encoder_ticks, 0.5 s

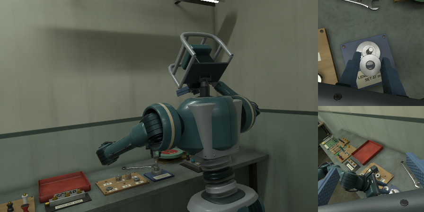R joints 73 65 -28 124 -76 61 17, 411 -151 1333, 53 79 -32, 79 -59 -16, 110. L joints 61 24 -72 113 -138 85 51, 466 -1 981, 47 -25 -85, -48 -88 -1, 33. Torso joints 446. Base. Camera -689 662 1365, 85 -52 -7, -52 -85 -6
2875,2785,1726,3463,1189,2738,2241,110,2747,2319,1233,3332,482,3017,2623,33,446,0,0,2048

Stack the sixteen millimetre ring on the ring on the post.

2875,2785,1726,3463,1189,2738,2241,110,2749,2284,1227,3247,475,2977,2591,24,446,0,0,2048
